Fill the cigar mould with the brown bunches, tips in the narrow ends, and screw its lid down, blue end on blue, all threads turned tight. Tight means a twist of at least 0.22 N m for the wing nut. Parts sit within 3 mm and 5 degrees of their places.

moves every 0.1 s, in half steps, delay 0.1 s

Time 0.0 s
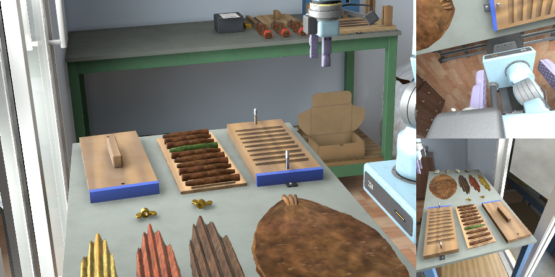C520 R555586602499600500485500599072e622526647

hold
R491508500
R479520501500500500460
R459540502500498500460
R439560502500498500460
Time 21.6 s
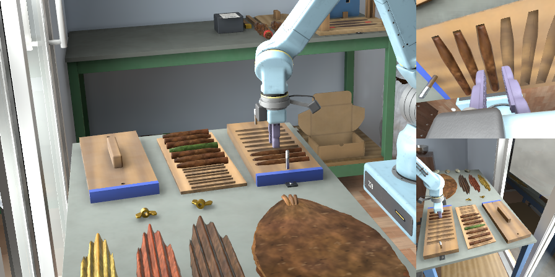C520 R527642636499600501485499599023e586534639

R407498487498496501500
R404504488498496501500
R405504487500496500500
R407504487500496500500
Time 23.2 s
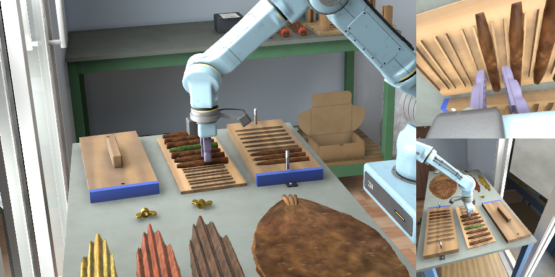C520 R491649631499600500480500598023e559553634

R500510504
hold
hold
R500500500502500499490
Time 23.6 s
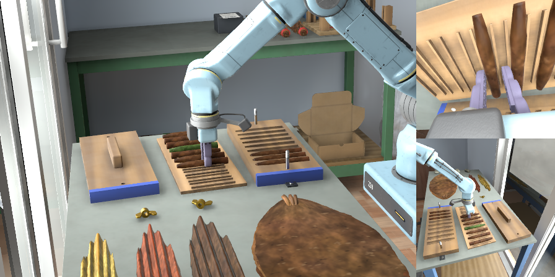C520 R491650632499600500480500598023e559553635

hold
hold
R500500500500500500494
hold
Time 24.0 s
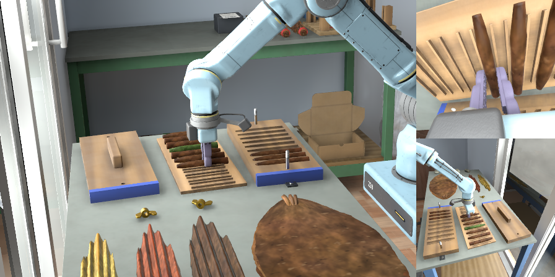C520 R491650632499600501480499598015e559553634

hold
R500500500500500500507
hold
hold
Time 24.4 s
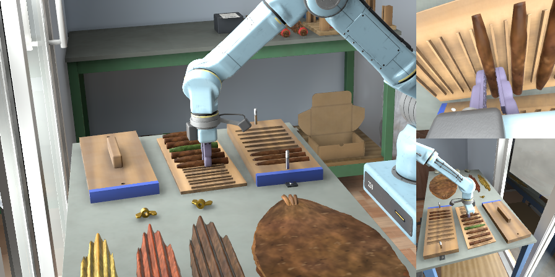C520 R491650632499600501480499598015e559553634

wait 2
R500484500
R505468502
R528456509
R557456517500502500500
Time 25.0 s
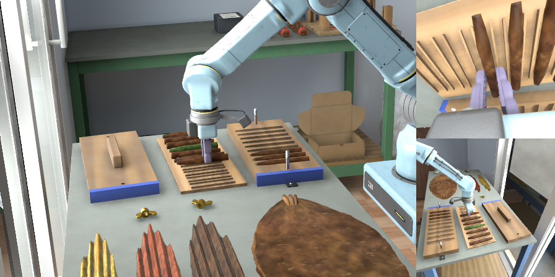C520 R492646632499600501480499598015e563550635

R580468524500504500500
R593486527
R597494527499504498500
R598494529
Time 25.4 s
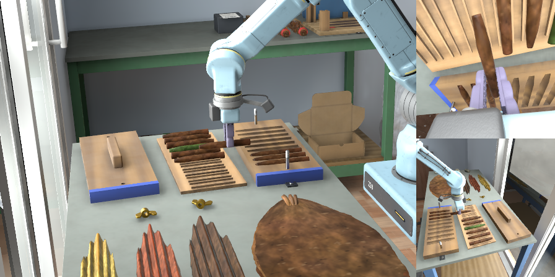C520 R510640637499600501482499598015e577539639

R598494529500504500500
R590494526
R569496520502502499500
R544498514
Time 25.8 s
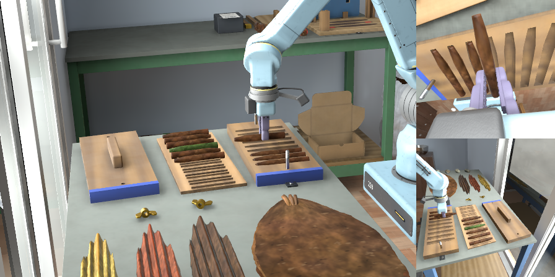C520 R530639643498600500485499599015e591532643

R520498506
hold
hold
hold
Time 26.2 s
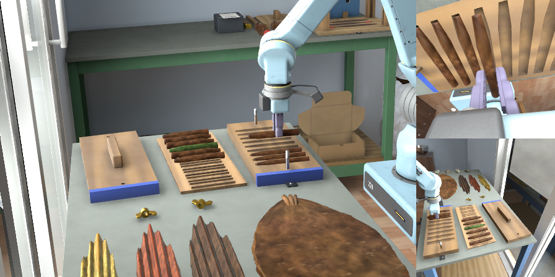C520 R534639644499600501485499599015e594531643

R500516500
R498532501498502501500
R497538499
R500534500
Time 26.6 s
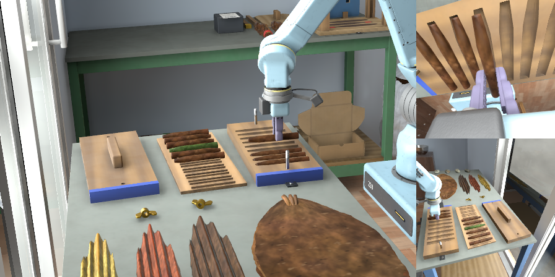C520 R534643644499600500486500599015e589533643

R500524500
R500512500500500500510
R500502500500500500503
hold
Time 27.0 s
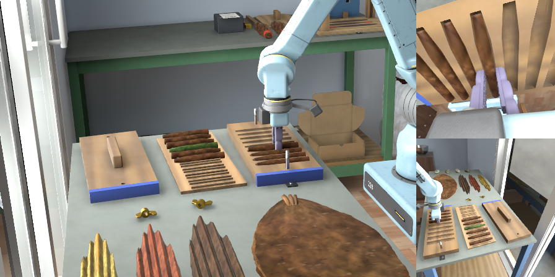C520 R534647644499600500486500599017e587534642

hold
hold
hold
hold
R498486501
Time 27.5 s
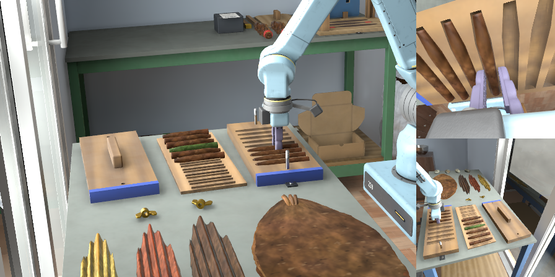C520 R534647644499600500486500599018e587534642

R491472500500500500505
R464470495500498500500
R432478492
R412490491499496498500
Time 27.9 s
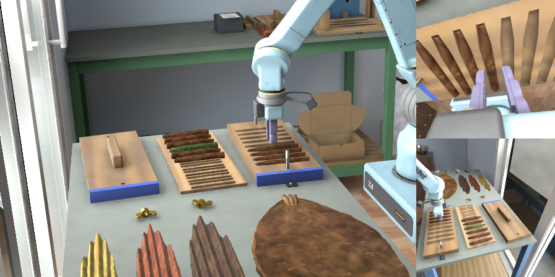C520 R526642643499600500485499599023e586535642

R405498492500496500500
R402504489500496500500
R404504488500496500500
R404504490498496501500
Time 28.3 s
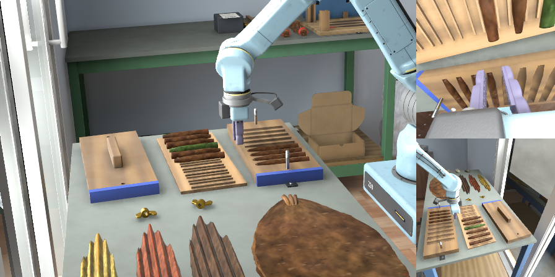C520 R505642641500600501482499598023e571543640

R410504492
R431502495500498500500
R458500496
R479500499
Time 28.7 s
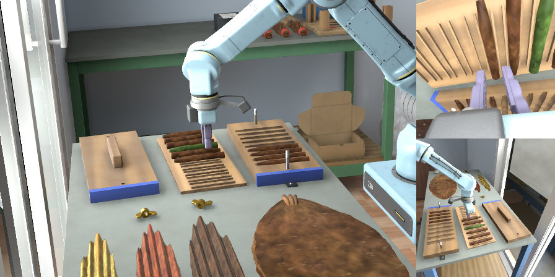C520 R490642640500600500480500598023e561551639

hold
hold
hold
R500514500
R502528499501500502500
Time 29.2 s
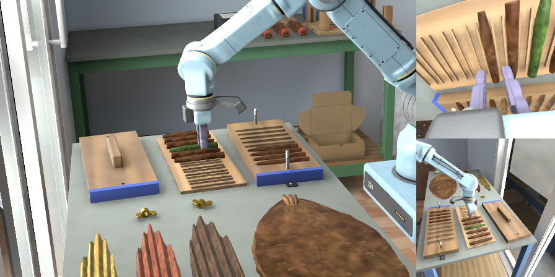C520 R489642640500600500480500598023e560551639

R502536499
R502534499
R499524503
R498510505
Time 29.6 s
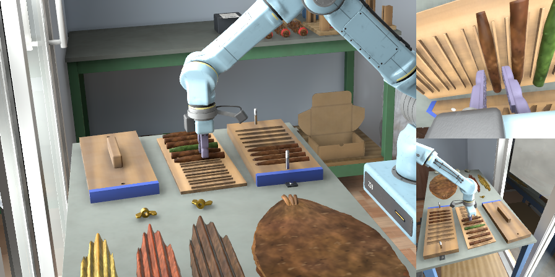C520 R490650640499600501480499598023e558554639

hold
hold
R500500500500500500490
hold
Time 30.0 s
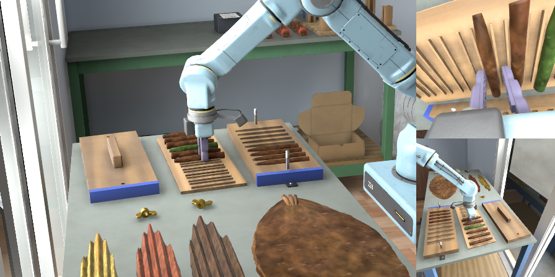C520 R489650641499600501480499598023e558554639

hold
hold
R500500500500500500495
hold
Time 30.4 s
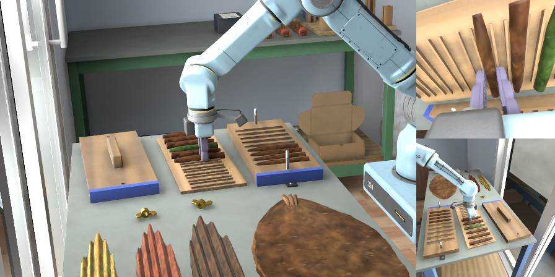C520 R489650641499600501480499598015e558554639

hold
R500500500500500500507
hold
hold
hold
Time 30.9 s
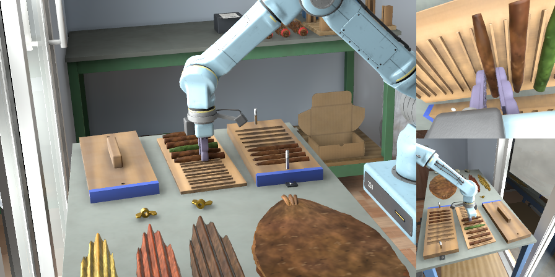C520 R489650641499600501480499598015e558554639

hold
R500484500
R505468502
R530456508
R560456514500502500500
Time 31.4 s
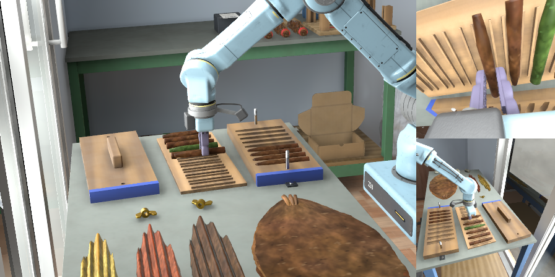C520 R492645641499600501480499598015e562550640

R583468520500504500500
R593486524500504500500
R599494526
R601492525502504499500
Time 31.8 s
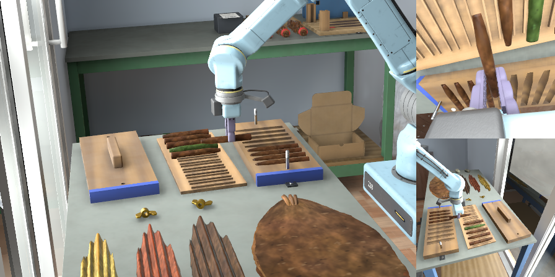C520 R511640646498600500482499598015e577539643

R598494524
R591494523499502498500
R569496518499502498500
R545498512500502500500
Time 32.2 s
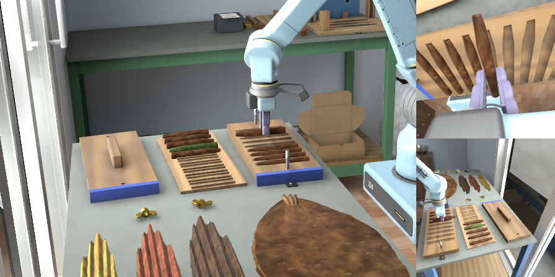C520 R530639651499600500485499599015e590532646

R522500505
hold
hold
hold
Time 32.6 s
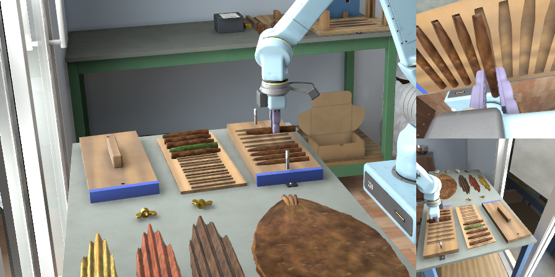C520 R533639652499600500485499599015e593532646

R500514500
R498530501
R497538499499502498500
R497536499
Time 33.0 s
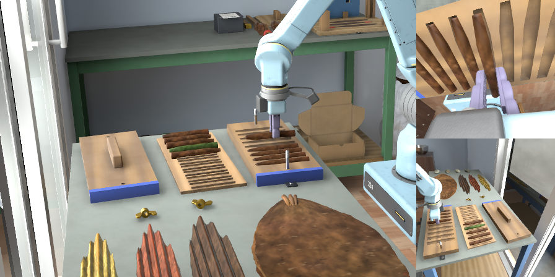C520 R533644652499600500486500599015e588533646

R500522500
R501510502500500500510
R500502500500500500503
R500502500
